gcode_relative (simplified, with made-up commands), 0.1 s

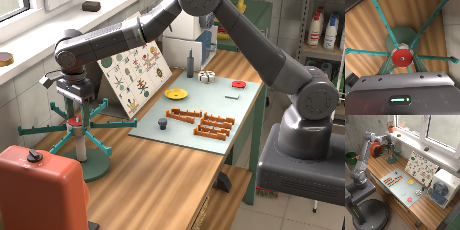R 684 215 170, 0 0 -100, 94 -35 0, 57. Base. Camera 2 1255 859, 31 -82 -49, -94 -35 1

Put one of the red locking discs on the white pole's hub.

G91 G1 X0.0 Y0.0 Z0.0 A0.0 B0.0 C0.0 S69.9
